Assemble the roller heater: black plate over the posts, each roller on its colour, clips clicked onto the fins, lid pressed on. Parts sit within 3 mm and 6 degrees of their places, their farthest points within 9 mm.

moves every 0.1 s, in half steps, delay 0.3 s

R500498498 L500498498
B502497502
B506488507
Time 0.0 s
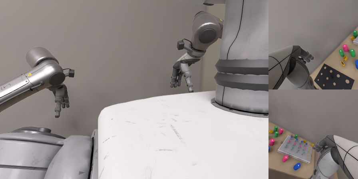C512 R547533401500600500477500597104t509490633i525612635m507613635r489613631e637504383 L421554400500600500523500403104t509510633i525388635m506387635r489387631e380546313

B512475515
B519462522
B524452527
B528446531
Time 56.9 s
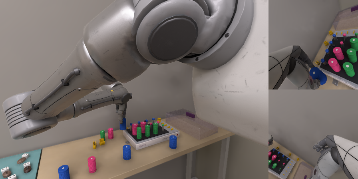C512 R561486443500600500457500590104t509490633i525612635m507613635r489613631e653456444 L483583442500600500482500402019t514475634i516428635m507453573r489456564e433536339

L518510518t500489498
L506512502t500489498r500498499
Lt500489498m500499499
Lt500489498
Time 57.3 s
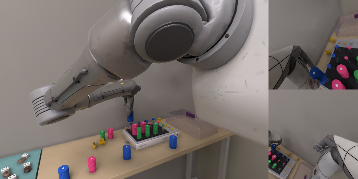C512 R561486443500600500457500590104t509490633i525612635m507613635r489613631e653456444 L492579453500600500482500402019t514476634i517428635m507452569r489455561e439534353

Lt500489498
L501500498t500489498
L500508500t500489498
L502520501t500489498
L502538501t500489498
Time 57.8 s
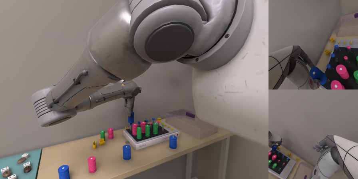C512 R561486443500600500457500590104t509490633i525612635m507613635r489613631e653456444 L493580453500600500482500402020t514476634i517428635m507451568r489453560e440535354

L501550498t500489498
L499546497t500489498
L499532497t500489498
Lt500489498
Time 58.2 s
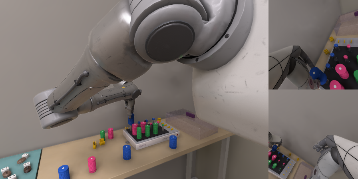C512 R561486443500600500457500590104t509490633i525612635m507613635r489613631e653456444 L493585454500600500482500402020t514476634i517428635m507451568r489453560e441537354

L502504496t500489498
Lt500489498
Lt500489498
L499500497t500491498i501508498
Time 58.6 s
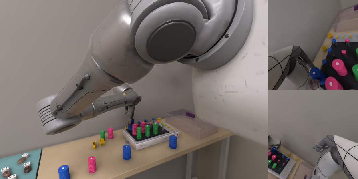C512 R561486443500600500457500590104t509490633i525612635m507613635r489613631e653456444 L493592454500600500482500402020t514476634i517428635m507451568r489453560e443541352

L499504497t500497500i500503500
L499508497t500501500i500499500
L501508498
L501506498t500501500i500499500
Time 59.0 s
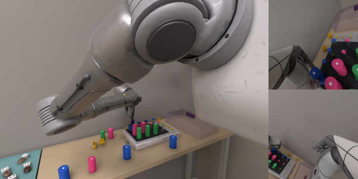C512 R561486443500600500457500590104t509490633i525612635m507613635r489613631e653456444 L493592454500600500482500402020t514476634i517428635m507451568r489453560e443541352

Lt500501500
Lt499503500i500497500
L501492498t499504500i500494500m500501504r500501503
L499484497i500494500m500502507r500501506
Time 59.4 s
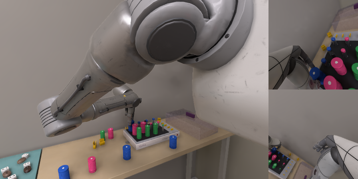C512 R561486443500600500457500590104t509490633i525612635m507613635r489613631e653456444 L493594454500600500482500402022t514477634i517426635m507451568r489453560e444542352

L496464498t500501500m500502508r500501506
L491446496500498500500t500499500i500498500m500501508r500501506
L471438491500496500500r500502505
L446446484500494500500m500499504r500502504e463460485
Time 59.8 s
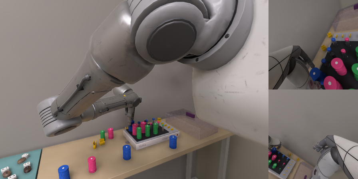C512 R561486443500600500457500590104t509490633i525612635m507613635r489613631e653456444 L493593454500600500482500402028t513481634i517421636m507452571r489454563e444542352

L418480479500492500500e462470467
L401516477500490500500r500500501e467486454
L394544474500488500500e474500448
L394550474500488500500
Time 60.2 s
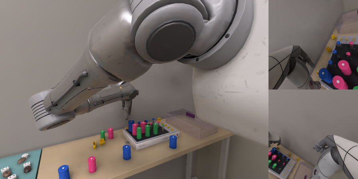C512 R561486443500600500457500590104t509490633i525612635m507613635r489613631e653456444 L487582453500600500485500401028t514480634i516419636m507453579r489456570e438536350

L400552474500488500500
L410546476499490502500
L433534484499492502500
L455520488
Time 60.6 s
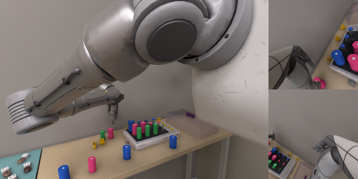C512 R561486443500600500457500590104t509490633i525612635m507613635r489613631e653456444 L466589448500600500492500400028t514480634i517419636m507453580r489456571e432534340

L481508494502498501500
hold
hold
hold
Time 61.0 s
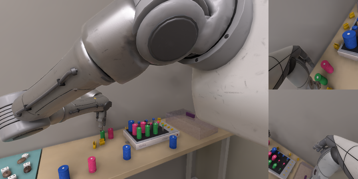C512 R561486443500600500457500590104t509490633i525612635m507613635r489613631e653456444 L452596445500600500498500400028t514480634i517419636m507453580r489456571e430535334

hold
L501506498t501498500i500502500
L501514498t501495500i500505500
L501526498t501495500i500505500
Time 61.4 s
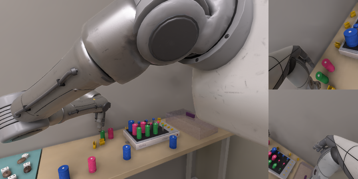C512 R561486443500600500457500590104t509490633i525612635m507613635r489613631e653456444 L451597445500600500498500400028t514480634i517419636m507453580r489456571e430535333

L503530499t501495500i500505500
L501528498t501496500i500505500
L501518498t501496500i500506500
Lt501496500i500506500
